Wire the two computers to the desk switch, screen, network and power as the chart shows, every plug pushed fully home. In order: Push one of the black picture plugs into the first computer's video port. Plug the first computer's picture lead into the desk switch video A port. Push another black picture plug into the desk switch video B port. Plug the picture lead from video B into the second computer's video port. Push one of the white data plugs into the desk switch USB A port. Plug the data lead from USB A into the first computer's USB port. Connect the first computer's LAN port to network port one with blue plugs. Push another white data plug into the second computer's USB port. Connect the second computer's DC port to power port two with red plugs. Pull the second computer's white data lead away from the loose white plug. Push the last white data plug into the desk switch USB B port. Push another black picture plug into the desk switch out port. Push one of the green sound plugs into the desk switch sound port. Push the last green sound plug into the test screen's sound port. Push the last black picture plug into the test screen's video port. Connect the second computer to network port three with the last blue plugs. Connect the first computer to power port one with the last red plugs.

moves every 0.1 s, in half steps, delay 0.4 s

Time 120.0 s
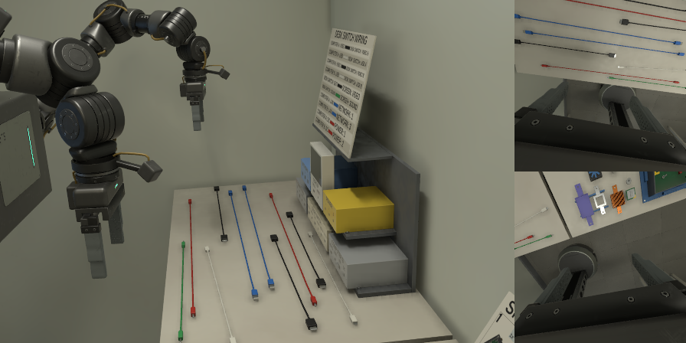C517 R440594449500600500503500400110e384505427 L455586651500600500503500400110e397511674

hold
R500496500 L500496500
R500488500e500488500 L500488500e500488500
R500478500e500476500 L500476500e500476500
R500466500e502464499 L500464500e501464502
R497456499e500456500 L498456501e500456500
R500444500e497450502 L500446500e499448498
R500442500e495448503 L500442500e498448497
R500448500e498452501 L500448500e499452498
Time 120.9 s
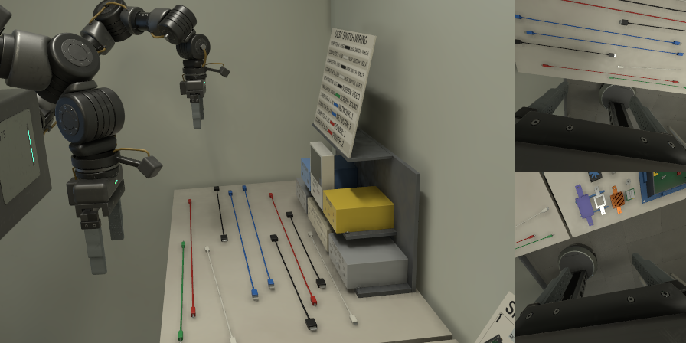C517 R441591449500600500503500400110e384502427 L455584651500600500503500400110e397509674

R498452501e500454500 L500452500e500454500
R500454500e500454500 L500456500e500454500
R500454500e500454500 L500454500e500454500
R500452500e500454500 L499452498e500452500
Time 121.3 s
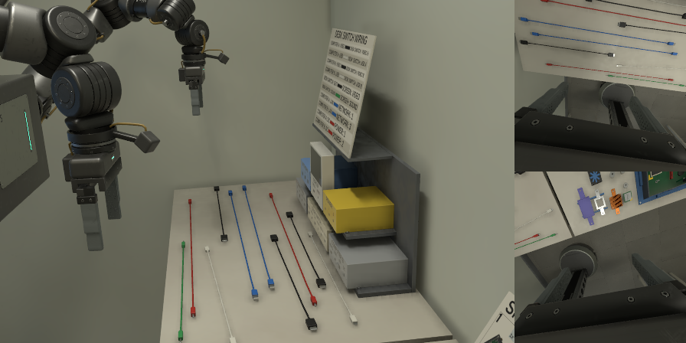C517 R440581449500600500503500400110e383493427 L455574651500600500503500400110e397499673

R500452500e500452500 L499452498e500452500
R500452500e500452500 L497452499e500452500
R500454500e500452500 L498452501e500452500
R500454500e500454500 L500454500e500454500
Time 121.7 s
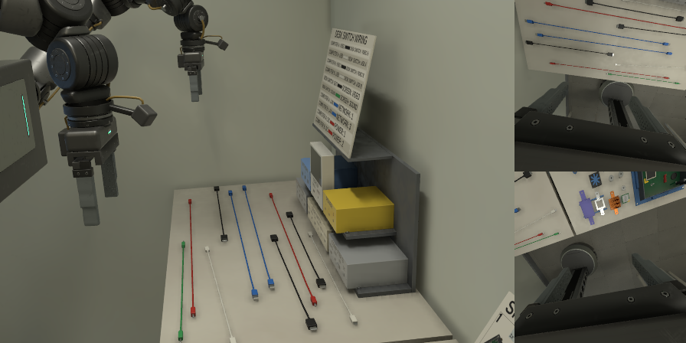C517 R440572449500600500503500400110e383484428 L455565651500600500503500400110e397490673

R500454500e500454500 L501456502e500454500
R500454500e500454500 L500456500e500456500
R498454501e500454500 L500454500e500454500
R498454501e500454500 L500454500e500454500
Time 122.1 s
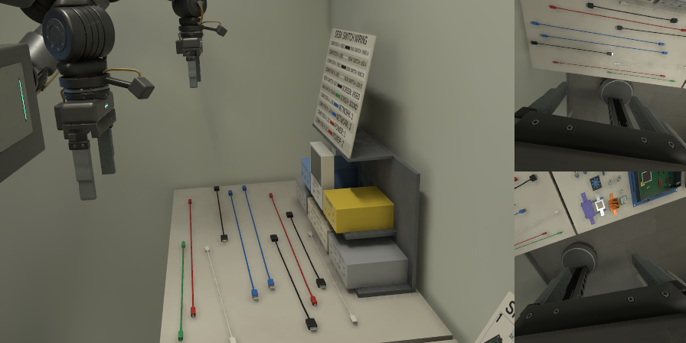C517 R440563449500600500503500400110e383475428 L455555651500600500503500400110e397481673

R500454500e500454500 L500454500e500454500
R500458500e502456499 L500456500e501456502
R500464500e503458498 L500464500e502460503
R500476500e504468495 L500476500e502470506
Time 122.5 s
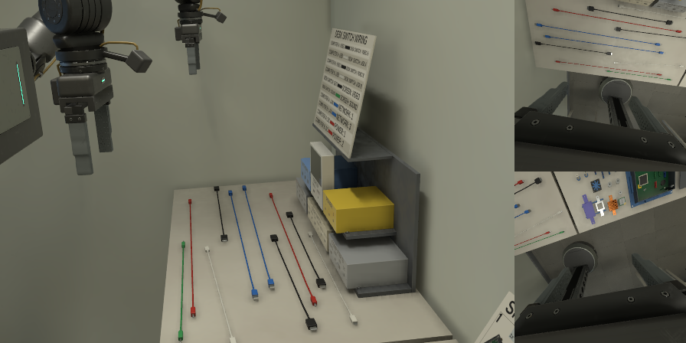C517 R440554449500600500503500400110e383466428 L455546651500600500503500400110e397472673

R499488498 L500488500
hold
hold
hold
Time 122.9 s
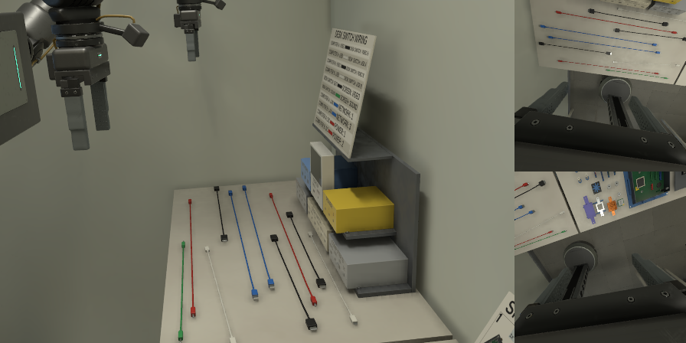C517 R440545449500600500503500400110e383457427 L455538651500600500503500400110e397463673

hold
hold
L499500503
L500506510499502498500
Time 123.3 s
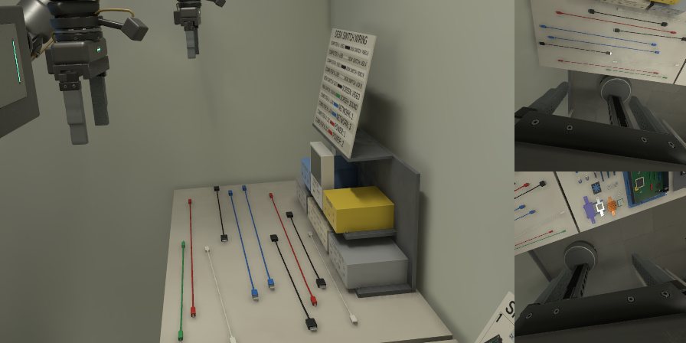C517 R440544449500600500503500400110e384455427 L455536651500600500503500400110e397461674

L499516520499504498500
L498526533498506497500
R499498503 L496538544497508495500
L494548555497512492500
L490560563496514491500
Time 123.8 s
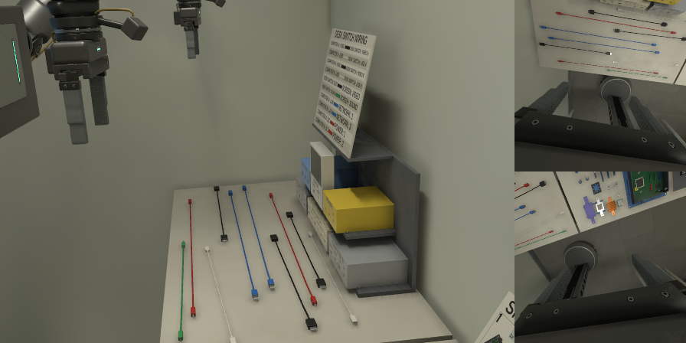C517 R440544449500600500503500400110e384455427 L455537652501600500502500400110e397461674

L486572568496516491500e463544559
L480586567495516489500e457552564
L473596567494518487500e450566568
L465606563493518486500e441574570
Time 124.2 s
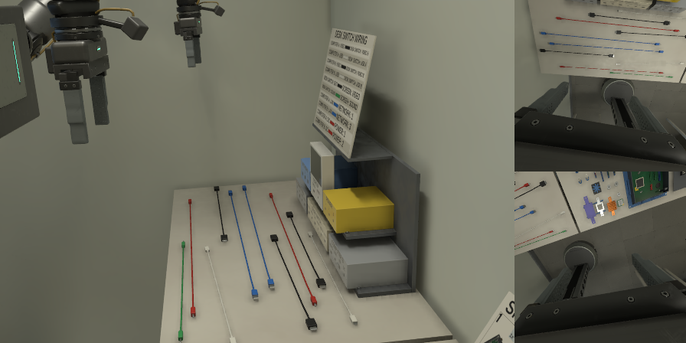C517 R440544449500600500503500400110e384455427 L454545661504600498495498400110e394466681

L459616557493518486500
L457620547494518480500
L462618536493518473500e418604561
L470614523493516466500e410608552
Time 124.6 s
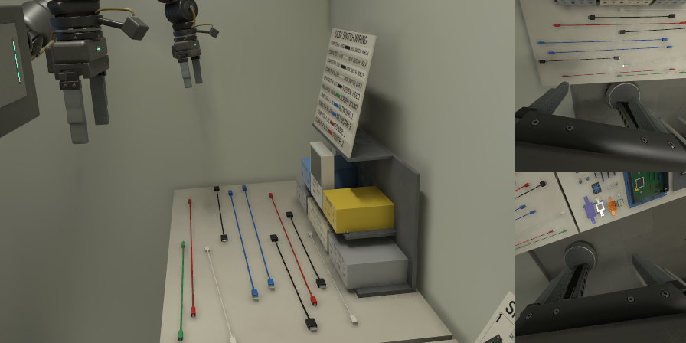C517 R440544449500600500503500400110e384455427 L450562674511599493483495402110e386477694

L475610510493512461500e403616543
L477606494494506460500e405622531
L475600481497502461500e403628518
L472596470501496463500e404630505
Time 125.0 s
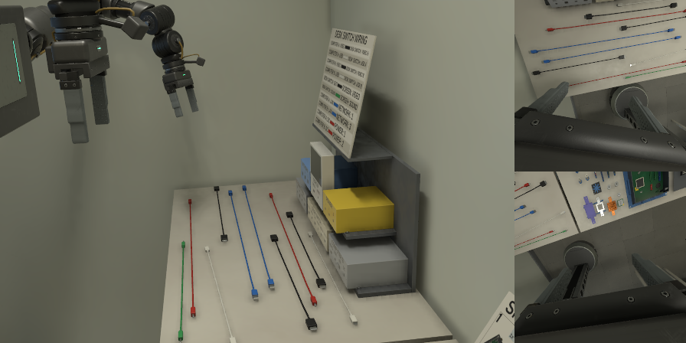C517 R440544449500600500503500400110e384455427 L442586683524596486470494405110e372495707

L471592462501492466500
L472582452500488468500
L469576444502484474500
L467566438501480480500e422628454
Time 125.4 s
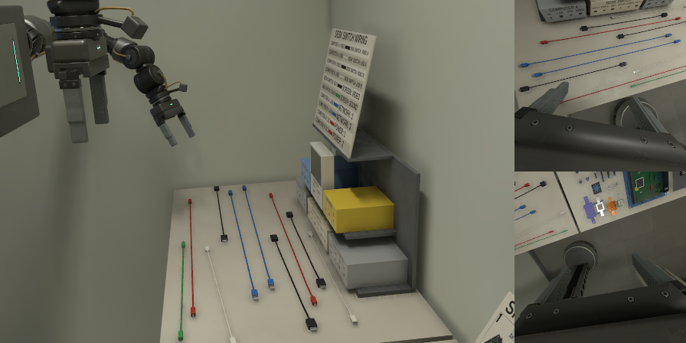C517 R440544449500600500503500400110e384455427 L437607681547586482465500406110e354517713

L463560433500480486500e431616446
L461554430500480490500e436608439
L462548427499480496500e446602435
L462540427498480501500e453592432
